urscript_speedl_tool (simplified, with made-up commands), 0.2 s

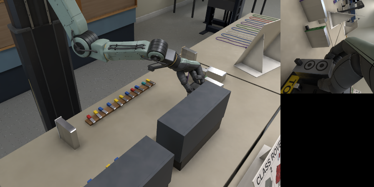R 246 597 819, 46 78 -42, 68 -1 73, 35, tips 20 27 149, 31 82 150, 8 82 150, -14 52 67. Base. Camera 754, 0 60 80, 100 0 0

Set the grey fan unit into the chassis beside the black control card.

speedl(in_tool([0.001, -0.001, -0.002, 0.00, 0.00, 0.00]), a=5)
rq_move(175)
set_thumb([-0.005, -0.006, 0.000])
set_index([0.000, 0.011, 0.000])
set_middle([0.001, 0.011, 0.000])
set_ring([0.000, 0.000, 0.000])
set_base([0.000, 0.000, 0.00])
